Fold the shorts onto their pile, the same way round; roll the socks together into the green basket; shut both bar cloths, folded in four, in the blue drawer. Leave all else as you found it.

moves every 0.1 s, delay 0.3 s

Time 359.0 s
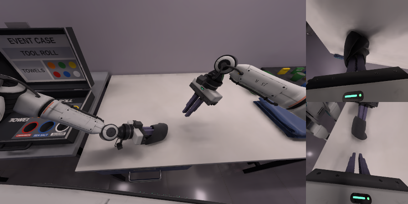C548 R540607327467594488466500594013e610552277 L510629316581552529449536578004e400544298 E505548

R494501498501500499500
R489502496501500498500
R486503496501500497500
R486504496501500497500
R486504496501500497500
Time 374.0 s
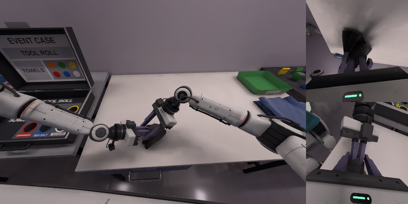C548 R487619308440577478466500594059e591571282 L502624313580552530449535578013e392539293 E505548

L495497498
L496497499
L495497499
L495497498
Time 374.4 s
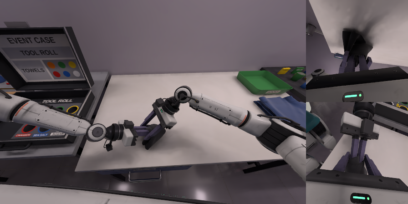C548 R487619308440577478466500594059e591571282 L500623312580552530449535578013e388540290 E505548

L495497498
L497498499
hold
hold
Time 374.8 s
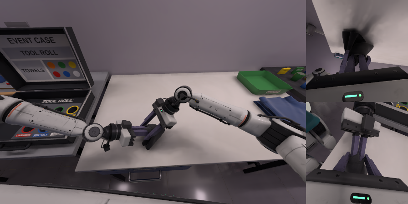C548 R487619308440577478466500594059e591571282 L499622312580552530448535578013e386539288 E505548

hold
L500500500500500499496
hold
hold
hold
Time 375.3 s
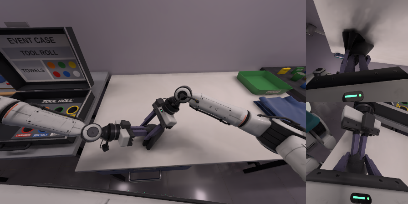C548 R487619308440577478466500594059e591571282 L498621311580552530449535578013e386539288 E505548

hold
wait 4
L498499499
L497498499
L496497499
